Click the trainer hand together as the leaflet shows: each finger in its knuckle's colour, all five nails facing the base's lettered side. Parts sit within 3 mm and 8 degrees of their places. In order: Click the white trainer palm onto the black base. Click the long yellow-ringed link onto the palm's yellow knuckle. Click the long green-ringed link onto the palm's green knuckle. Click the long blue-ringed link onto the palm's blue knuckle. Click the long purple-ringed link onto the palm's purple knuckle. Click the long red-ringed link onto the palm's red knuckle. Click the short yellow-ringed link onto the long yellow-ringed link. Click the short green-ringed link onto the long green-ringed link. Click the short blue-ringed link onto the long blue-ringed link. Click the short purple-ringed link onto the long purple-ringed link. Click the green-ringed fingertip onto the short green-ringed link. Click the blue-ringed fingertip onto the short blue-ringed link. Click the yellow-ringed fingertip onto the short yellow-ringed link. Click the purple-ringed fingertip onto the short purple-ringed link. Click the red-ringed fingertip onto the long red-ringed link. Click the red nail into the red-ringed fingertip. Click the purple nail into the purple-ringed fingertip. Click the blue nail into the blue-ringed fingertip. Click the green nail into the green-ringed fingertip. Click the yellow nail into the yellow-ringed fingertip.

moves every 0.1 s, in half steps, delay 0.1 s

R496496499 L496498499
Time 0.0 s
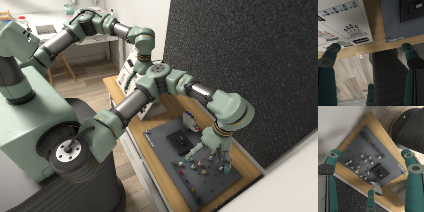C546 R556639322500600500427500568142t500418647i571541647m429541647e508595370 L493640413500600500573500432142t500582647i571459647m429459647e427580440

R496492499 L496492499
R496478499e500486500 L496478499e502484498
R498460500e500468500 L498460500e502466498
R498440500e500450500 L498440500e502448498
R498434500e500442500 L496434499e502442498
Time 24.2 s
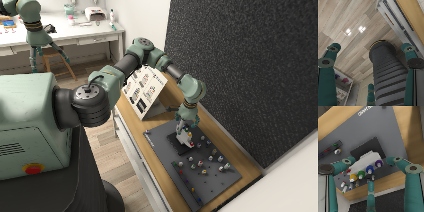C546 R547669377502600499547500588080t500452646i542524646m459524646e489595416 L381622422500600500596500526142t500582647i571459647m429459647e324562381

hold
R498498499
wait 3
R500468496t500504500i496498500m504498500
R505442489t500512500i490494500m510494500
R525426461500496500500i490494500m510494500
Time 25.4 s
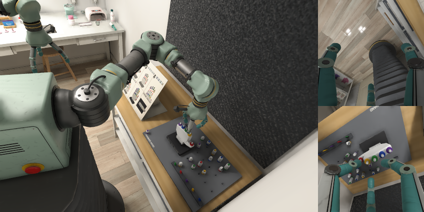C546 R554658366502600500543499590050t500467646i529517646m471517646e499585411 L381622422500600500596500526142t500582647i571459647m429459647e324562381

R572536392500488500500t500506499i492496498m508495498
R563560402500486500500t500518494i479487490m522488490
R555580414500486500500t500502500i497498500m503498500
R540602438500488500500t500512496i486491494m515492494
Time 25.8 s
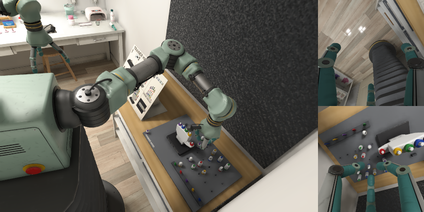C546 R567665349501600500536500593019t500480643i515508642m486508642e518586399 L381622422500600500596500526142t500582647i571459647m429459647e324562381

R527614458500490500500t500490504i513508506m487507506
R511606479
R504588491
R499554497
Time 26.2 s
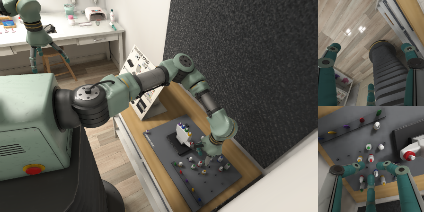C546 R571684342500600500531500595035t500473646i522513646m478512646e528595389 L381622422500600500596500526142t500582647i571459647m429459647e324562381

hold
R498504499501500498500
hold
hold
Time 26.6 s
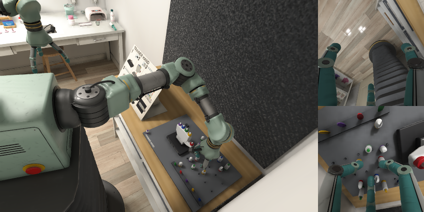C546 R571689342500600500531499595041t500471646i525515647m475514647e530598388 L381622422500600500596500526142t500582647i571459647m429459647e323562381

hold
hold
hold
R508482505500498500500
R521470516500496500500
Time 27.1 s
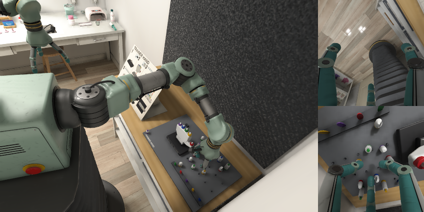C546 R571689342501600501531499595042t500471646i525515647m475514647e530598388 L381622422500600500596500526142t500582647i571459647m429459647e324562381

R547472538500490500500
R568486553500484500500
R584498566500480500500
R585504567500480500500
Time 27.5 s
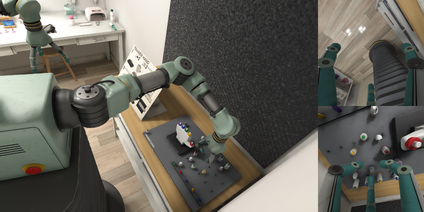C546 R579685349500600500525499597042t500471646i525515647m475514647e529597388 L381622422500600500596500526142t500582647i571459647m429459647e324562381

R572506558500484500500
R555508545500486500500
R531504525
hold
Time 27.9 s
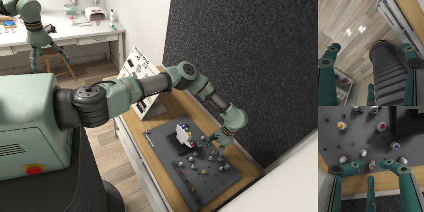C546 R591687358499600500516500599042t500471646i525515647m475514647e532600384 L381622422500600500596500526142t500582647i571459647m429459647e324562381

R502498501
hold
hold
hold
R499514497t500508500i493496500m508496500
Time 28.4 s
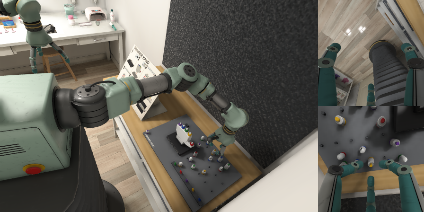C546 R593688359500600500515500599042t500471646i525515647m475514647e533601383 L381622422500600500596500526142t500582647i571459647m429459647e323562381

R498532499t500511500i490494500m511494500
R498542496t500512500i489494500m511494500
R498540499t500503499i495497498m505497498
R499526497t500514494i482489490m518490490
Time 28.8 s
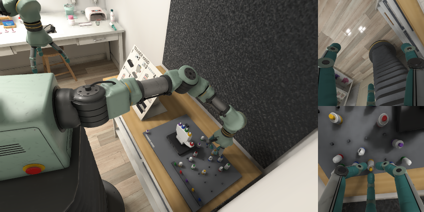C546 R592693359500600500515500599020t500482646i516510647m485509647e533603382 L381622422500600500596500526142t500582647i571459647m429459647e323562381

Rt500502499i497498498m504498498
Rt500514494i483490491m517490491
Rt500524485i471483477m529483477
Rt500531479i464479467m536479466
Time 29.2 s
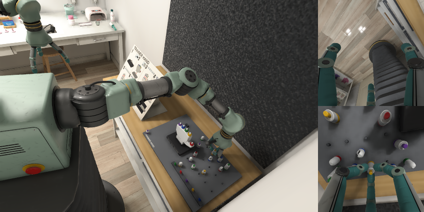C546 R593695359500600500515500599012t500485645i512507645m488507645e534604381 L381622422500600500596500526142t500582647i571459647m429459647e323562381

hold
Ri465480468
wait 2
R497474498
R491448499
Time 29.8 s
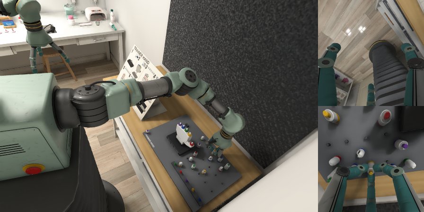C546 R593695359500600500515500599010t500486645i511507644m489507644e534605381 L381622422500600500596500526142t500582647i571459647m429459647e324562381

R473418502
R451402506
R434396510
R424394511
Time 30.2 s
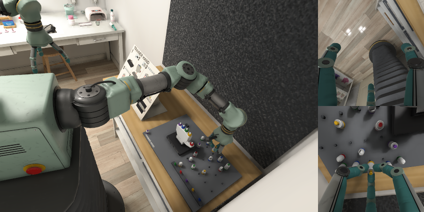C546 R589685360500600500515500599010t500486645i511507644m489507644e530599387 L381622422500600500596500526142t500582647i571459647m429459647e323562381

R422396510e440436559
R422398510e437428554
R420402510
R413410510
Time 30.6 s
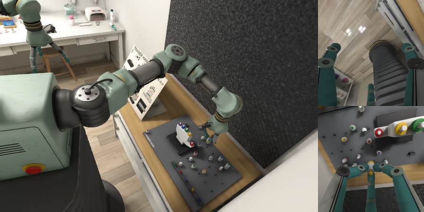C546 R577668362501600500515500599010t500486645i511507644m489507644e520588397 L381622422500600500596500526142t500582647i571459647m429459647e324562381

R403428514
R398454515
R413490513
R439516506
